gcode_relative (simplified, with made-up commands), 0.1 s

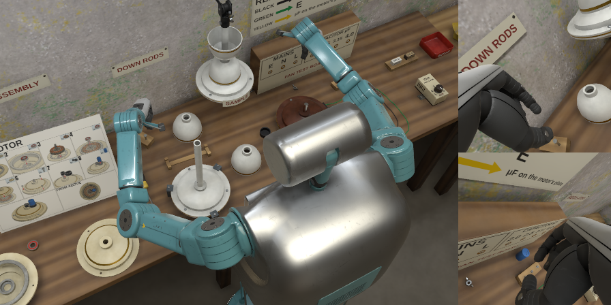R 620 -407 1094, 0 0 -100, 48 -88 0, 13, tips 17 27 106, 17 67 108, 6 44 74. L 612 196 1078, 7 -19 -98, -91 38 -14, 12, tips 15 -28 124, 16 -66 125, 6 -44 74. Base. Camera -373 444 2452, 47 -26 -84, -46 -89 1

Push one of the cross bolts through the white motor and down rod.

T2 G91 G1 X14.8 Y2.1 Z1.7 A5.7 B-1.5 C-0.9 S14.6
